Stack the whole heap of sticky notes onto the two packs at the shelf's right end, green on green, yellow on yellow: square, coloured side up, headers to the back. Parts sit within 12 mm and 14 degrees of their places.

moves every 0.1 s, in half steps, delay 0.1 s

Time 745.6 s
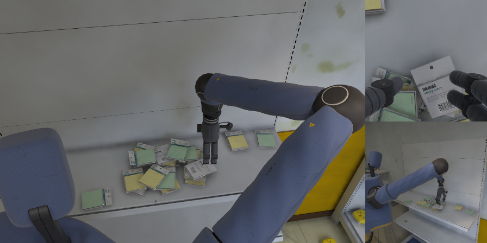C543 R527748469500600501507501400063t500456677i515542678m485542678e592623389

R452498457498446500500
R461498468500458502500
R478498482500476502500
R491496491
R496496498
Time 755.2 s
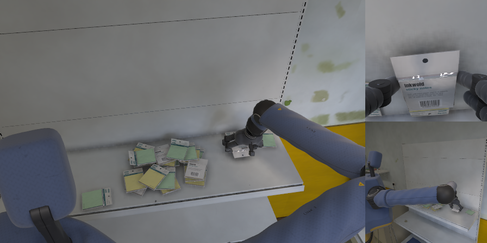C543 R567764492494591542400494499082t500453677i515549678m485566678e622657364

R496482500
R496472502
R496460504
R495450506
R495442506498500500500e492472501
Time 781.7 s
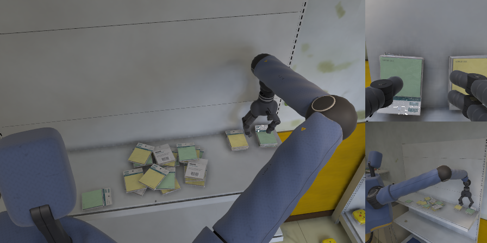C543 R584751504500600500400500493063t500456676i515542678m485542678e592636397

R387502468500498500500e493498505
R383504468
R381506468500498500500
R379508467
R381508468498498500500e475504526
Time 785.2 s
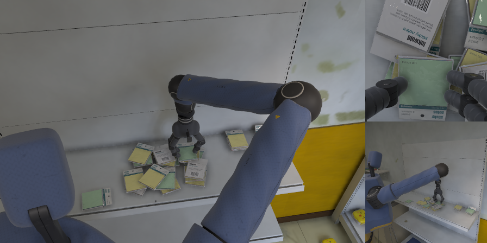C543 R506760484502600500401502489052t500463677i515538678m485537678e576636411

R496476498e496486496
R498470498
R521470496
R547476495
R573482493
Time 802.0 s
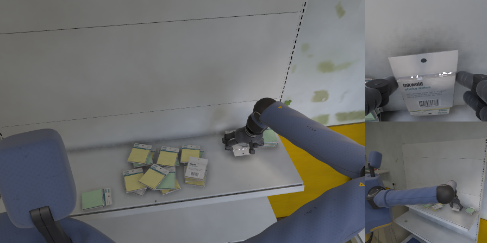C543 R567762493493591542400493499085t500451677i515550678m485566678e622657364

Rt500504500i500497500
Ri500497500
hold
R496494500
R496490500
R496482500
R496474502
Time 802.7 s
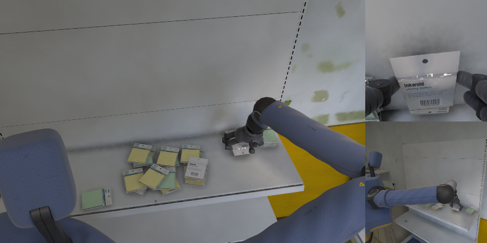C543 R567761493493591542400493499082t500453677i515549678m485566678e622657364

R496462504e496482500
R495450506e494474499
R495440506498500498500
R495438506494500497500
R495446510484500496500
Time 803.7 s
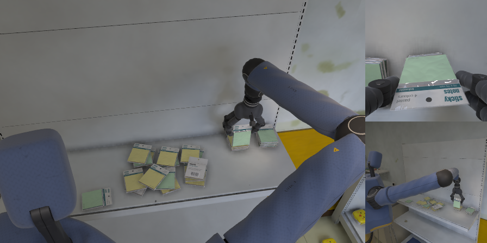C543 R566742497497599513400497500082t500453677i515549678m485566678e606639381

R498496504479502494500e433470561
hold
R501498494496500498500
hold
hold
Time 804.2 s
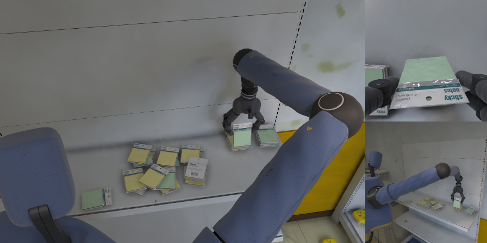C543 R567742497500600500400500500082t500453677i515549678m485566678e593632393

hold
hold
R494496499
hold
R496496500502500500500
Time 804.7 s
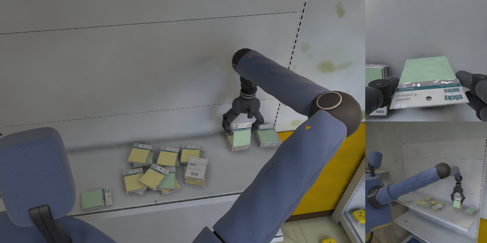C543 R566742498500600499400500500082t500453677i515549678m485566678e592632394

hold
R496496498
hold
R502496498
R526496505500502500500
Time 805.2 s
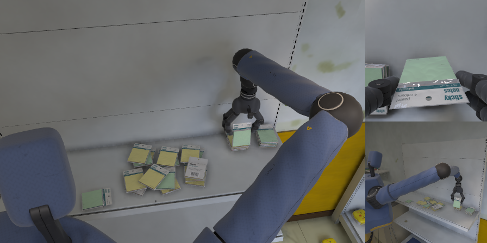C543 R566742498500600500400500500082t500453677i515549678m485566678e593632393

R551498509500504500500
R573498514500506500500
R583498517500506500500
R589496519500506500500e495514514
R585496519500506498500e490512515
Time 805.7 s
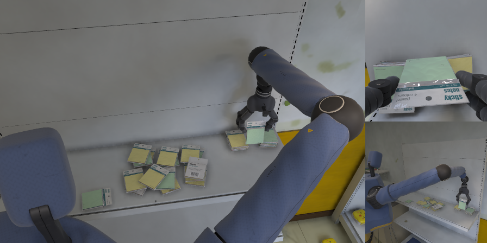C543 R584742501499600500400499505082t500453677i515549678m485566678e594634393

R573494516500506498500e490514517
R557498514500506498500
R530506517
R506514523
R493514527
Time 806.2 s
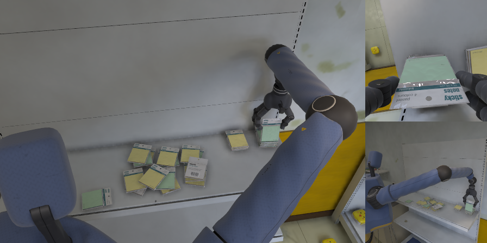C543 R599743506499600499400499509082t500453677i515549678m485566678e593637397

R493514527
R493518525
R494522523
R496524522
R496526518
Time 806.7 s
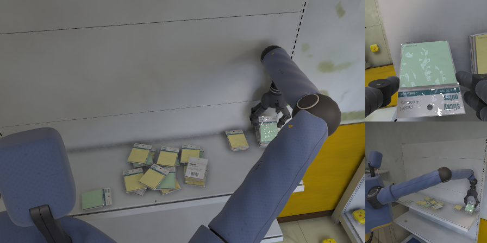C543 R599749514499600499400500509082t500453677i515549678m485566678e587642404

R495526514
R495524510
R495524506
R496522502
R496518500
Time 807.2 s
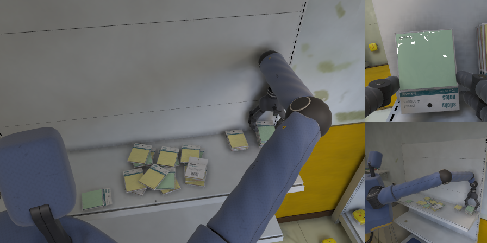C543 R598757517500600499400500509082t500453677i515549678m485566678e585647409

R496514498
R496506498
R496500498502500500500
hold
hold
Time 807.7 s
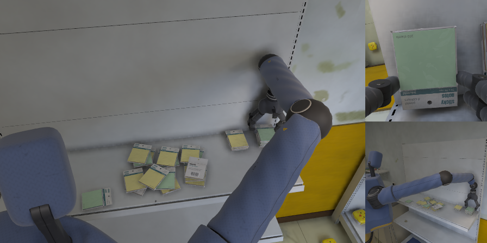C543 R599760517500600500400500509082t500453677i515549678m485566678e586649409

hold
hold
R498496496
hold
hold
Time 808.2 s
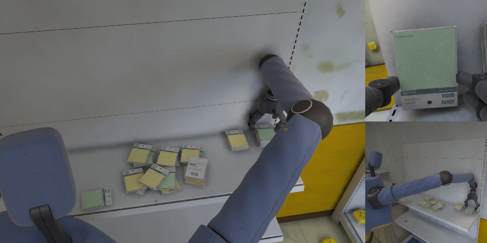C543 R599760517500600500400500509082t500453677i515549678m485566678e586649408

hold
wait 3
Ri500498500
Rt500501500i500499500
Rt500499500i500501500
Rt500498500i500501500m500501500
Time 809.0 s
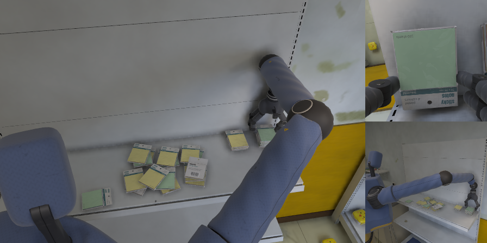C543 R599760517500600500400500509083t500453677i515550678m485566678e586649408

R496494498m500499500
R496488498m500497500
R496482498m500494500
R496472498m500493500
R496464498m500493500e481488512
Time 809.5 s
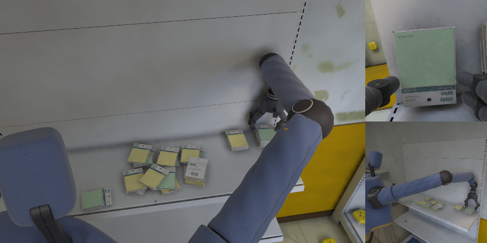C543 R599757517500600500400500509083t500451677i515550678m485562678e586648408

R496456498t500494500i500503500m500494500
R494456497m500494500
R477460492m500496500
R453466483
R432472477498502500500
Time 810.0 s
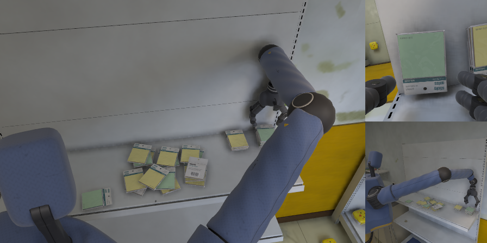C543 R596747516500600501400500509085t500446677i515553678m485554678e585642407

R416476473
R402482472500502500500
R394486471500504500500e498488496
R386488470e484472500
R380488472498502502500e476466504
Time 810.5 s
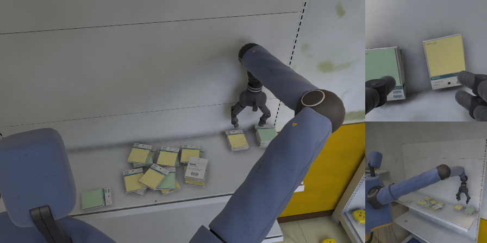C543 R572743510501600501401501512085t500446677i515553678m485554678e587636402

R377492469498502502500e479480508
R373494467500504502500e485494511
R375498467e482500514
R375498467500502502500e478502520
R371498469498502502500e471504525
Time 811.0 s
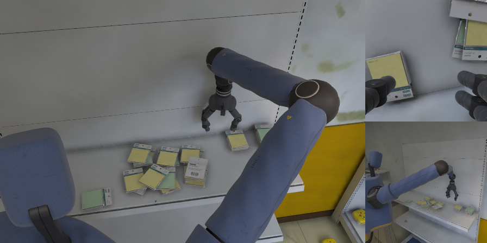C543 R540742502501600501401500514085t500446677i515553678m485554678e582629403

R369500468498504502500e459488526
R369502468e449474525
R371500467500502502500e451482527
R373500467500502502500e455498530
R377500469500504502500e452506533
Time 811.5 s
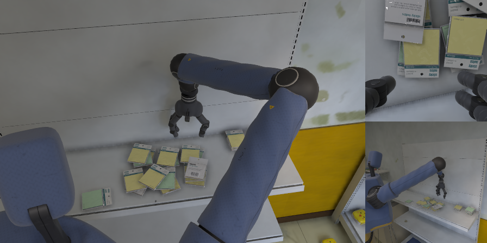C543 R506742494500600500401500517085t500446677i515553678m485554678e570624409

R378502469e450508535
R380502470500502502500e450510535
R384502472500502502500e446510535
R388502472500502502500e444510534
R396502473500502502500e447510531
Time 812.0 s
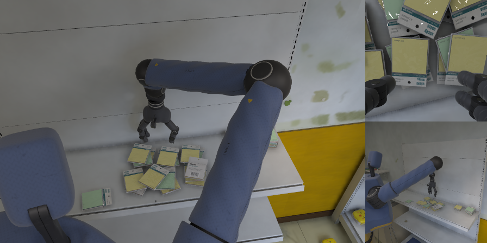C543 R474743487500600501402500519085t500446677i515553678m485554678e556625418

R406502476500502502500e449510527
R422500480
R437500484500502502500
R463500490
hold
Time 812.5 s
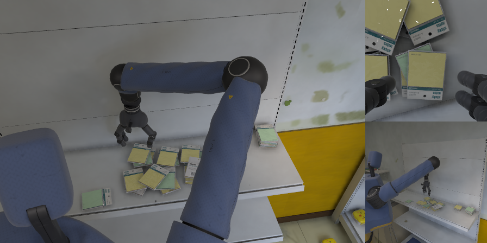C543 R453744482499600501402499521085t500446677i515553678m485554678e543626424

hold
hold
R498516498500500498500t500503500i500497500m500497500
R498536500t500511500i500489500m500488500
R498546502498500498500t500503500i500498500m500498500
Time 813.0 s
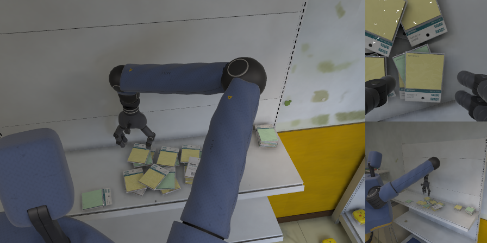C543 R453747482499600500402499521082t500447677i515552678m485552678e542627425

R498542502t500502500i500498500m500498500
R498536500500500498500t500501500i500499500m500499500e493518511
R500530498t500506499i500495499m500495499
R498524498t500503500i500497500m500497500
R496520498t500502500
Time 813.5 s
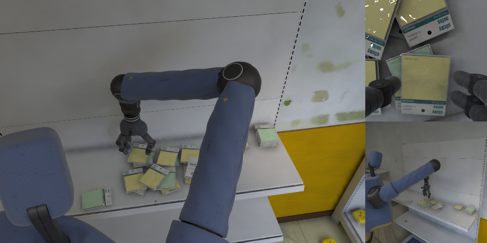C543 R454757482501600500402501521068t500455676i515545678m485545678e540633428

R496516498t500506499i500495500m500495500
R498512498t500502500i500499500m500499500
R498506500t500506500i500495500m500495500
Rt500498500i500500501m500499500
Rt500497500
Ri500501500
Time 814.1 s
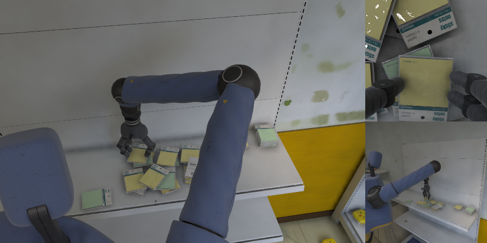C543 R454761482500600500402500521060t500459676i515542678m485542678e540636430

Rt500497501m500501500
Rt500502501i500496500m500497500
R498498498t500511501i500488500m500488500
Rt500512500i500488500
R496498498t500502500i500498500m500498500
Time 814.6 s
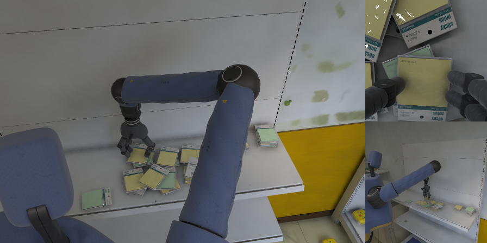C543 R454760482501600500402501521053t500461677i515537679m485536678e540635430

Rt500506498i500497499m500497499
Rt500510497i500493498m500494498
Rt500512497i500492498m500492498
R496498498
R496494498
R498490498
R498484500
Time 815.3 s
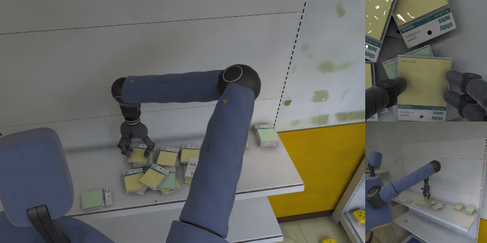C543 R454760482500600500402500521052t500462677i515536678m485536678e541635430

R496476500
R498470498
R518472502500496500500
R544478506500494500500e528484483
R569482511500494500500
